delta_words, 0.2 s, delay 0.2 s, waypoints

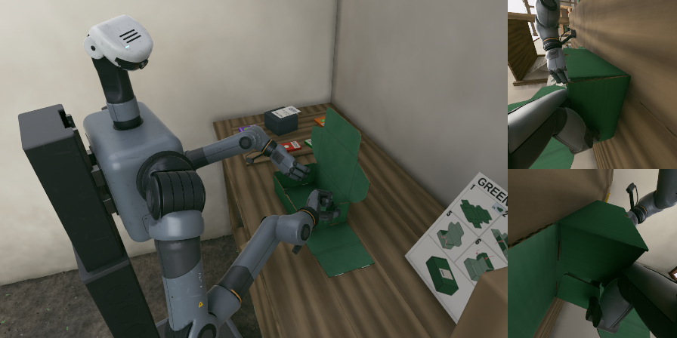R 212 723 812, 92 29 27, -24 -12 96, 0, tips 16 36 108, 24 50 109, 6 45 64, -14 43 56. L 127 742 1017, 75 61 25, -30 -1 95, 4, tips 17 -37 122, 24 -57 122, 6 -57 123, -14 -59 121. Base. Camera 1613, -4 57 82, 100 6 0

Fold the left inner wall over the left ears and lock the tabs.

R down 8 near 1 tipright 1t505519489i499482485m500500500r500500500 L right 2 down 8 near 5 tipaway 0 close 4t504474488i499509497m500509497r500505498 B500500500
